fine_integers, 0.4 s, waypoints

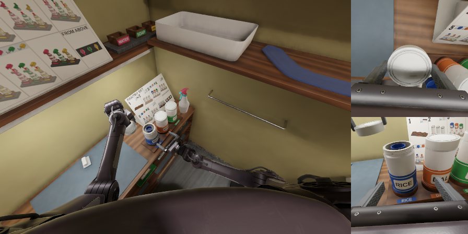R 498 21 926, 70 65 -29, 68 -73 0, 108. L 559 238 1025, 12 1 -99, 73 -68 8, 90. Base. Head -7 53. Camera 130 -9 1650, 60 -7 -80, -12 -99 0
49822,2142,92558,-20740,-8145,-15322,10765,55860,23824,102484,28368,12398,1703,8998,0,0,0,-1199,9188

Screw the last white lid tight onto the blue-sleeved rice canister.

51683,5988,93230,-19519,-8879,-15167,10765,58132,16267,102238,27071,15729,135,8050,-6,-12,-3,-1193,9186
